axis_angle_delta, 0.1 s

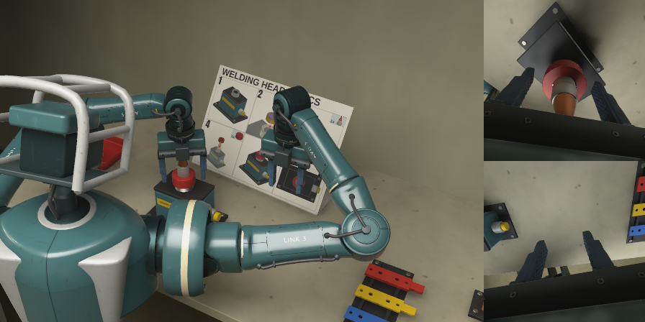R 284 -397 220, 1 -1 -100, -35 -94 1, 54. L 390 -147 146, 1 -1 -100, 20 -98 1, 85. Base. Camera -704 -343 999, 81 4 -59, 6 -100 2

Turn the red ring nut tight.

right position: 0.0 0.0 0.0
left position: 0.0 0.0 1.2
base: 0.0 0.0 0.0
